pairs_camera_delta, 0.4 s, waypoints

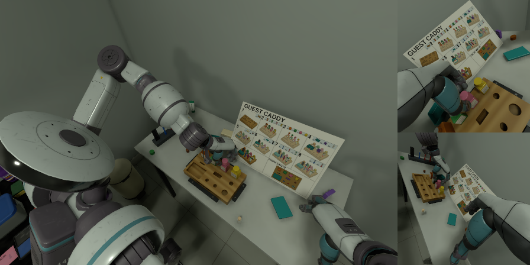R 307 271 472, 13 66 74, 10 -75 65, 119, tips 21 -14 152, 30 130 154, 6 130 155. L 122 128 833, 13 67 73, -88 42 -23, 36, tips 22 -30 153, 33 -86 155, 9 -87 154. Camera 1634, -13 -65 -74

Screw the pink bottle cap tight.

R: position x=+0 y=+1 z=-1 rotation rx=+0.1 ry=+0.0 rz=+0.0 thumb thumb_x=+0 thumb_y=+0 thumb_z=+0 index index_x=+0 index_y=+0 index_z=+0 | L: position x=+1 y=-1 z=-1 rotation rx=-4.7 ry=-29.7 rz=-33.2 grip=+1 thumb thumb_x=+0 thumb_y=+0 thumb_z=+0 index index_x=+0 index_y=-1 index_z=+0 middle middle_x=+0 middle_y=+0 middle_z=+0
